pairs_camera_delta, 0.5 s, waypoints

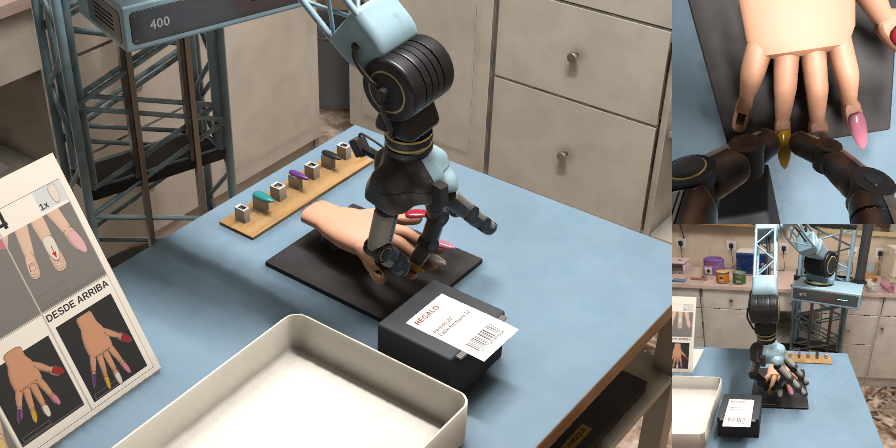R 98 45 1492, 4 78 62, 77 -42 48, 6, tips 0 -15 175, 30 115 165, 0 14 178, -30 119 162. Camera 1751, -2 -83 -55

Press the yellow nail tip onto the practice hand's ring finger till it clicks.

position x=-2 y=+1 z=+1 rotation rx=-2.4 ry=+0.6 rz=-0.9 grip=-6 thumb thumb_x=+0 thumb_y=+3 thumb_z=-1 index index_x=+0 index_y=-4 index_z=+3 middle middle_x=+0 middle_y=-8 middle_z=-3 ring ring_x=+0 ring_y=-2 ring_z=+2
